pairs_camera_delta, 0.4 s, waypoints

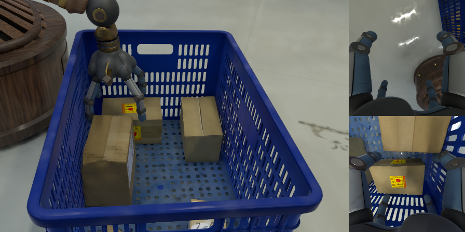R -164 -36 1026, 5 80 60, -75 -37 55, 174, tips 0 -97 179, 97 0 179, 0 97 179, -97 0 179. L -94 -490 1186, -6 80 60, 44 56 -71, 195, tips 0 110 179, 110 0 179, 0 -110 179, -110 0 179. Camera 734, 5 -80 -60

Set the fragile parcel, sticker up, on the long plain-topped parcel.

R: position x=+1 y=+15 z=+10 rotation rx=+0.0 ry=+0.9 rz=+0.2 thumb thumb_x=+0 thumb_y=+0 thumb_z=+0 index index_x=+0 index_y=+0 index_z=+0 middle middle_x=+0 middle_y=+0 middle_z=+0 ring ring_x=+0 ring_y=+0 ring_z=+0 | L: position x=+0 y=+0 z=+0 rotation rx=+0.0 ry=+0.0 rz=-0.1
